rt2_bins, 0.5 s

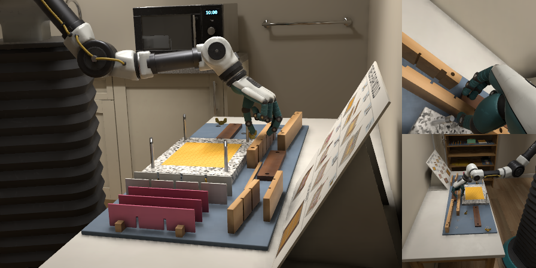R 604 -344 73, 0 0 -100, 93 -36 0, 29, tips 15 25 124, 24 69 125, 6 69 125, -10 40 66, -21 39 59. Base. Camera 372 -1614 387, 6 97 -24, 100 -7 -4

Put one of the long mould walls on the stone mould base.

0 128 128 112 128 128 128 211 128 128 128 128 123 129 128 123 128 128 128 128 129 128 129 128 128 128
